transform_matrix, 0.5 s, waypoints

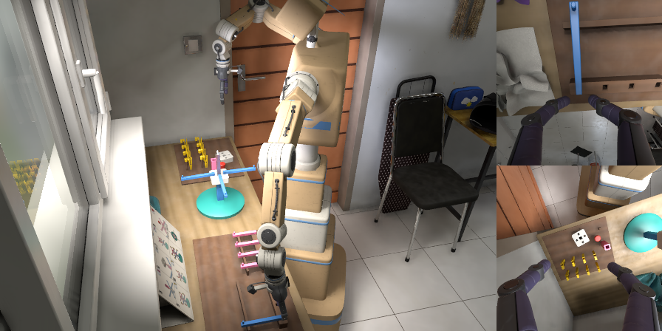R 406 -178 351, 0 0 -100, -12 99 0, 90, tips 0 -53 146, 0 53 147. L -8 701 81, -14 -7 -99, 41 -91 0, 27, tips 0 22 146, 0 -22 146. Base. Camera -96 1520 1177, 19 -80 -57, -98 -22 -1
right matrix: -0.992 -0.123 0.000 0.406 -0.123 0.992 -0.001 -0.178 0.000 -0.001 -1.000 0.351; gripper: 0.090; thumb: 0.000 -0.053 0.146; index: 0.000 0.053 0.147
left matrix: 0.900 0.412 -0.139 -0.008 0.407 -0.911 -0.065 0.701 -0.154 0.002 -0.988 0.081; gripper: 0.027; thumb: 0.000 0.022 0.146; index: 0.000 -0.022 0.146
base: 0.000 0.000 0.000

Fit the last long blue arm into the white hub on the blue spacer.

right matrix: -0.992 -0.123 0.000 0.406 -0.123 0.992 -0.002 -0.178 0.000 -0.002 -1.000 0.351; gripper: 0.091; thumb: 0.000 -0.054 0.146
left matrix: 0.899 0.413 -0.145 -0.009 0.409 -0.911 -0.058 0.701 -0.155 -0.007 -0.988 0.049; thumb: 0.000 0.023 0.145
base: 0.000 0.000 0.001
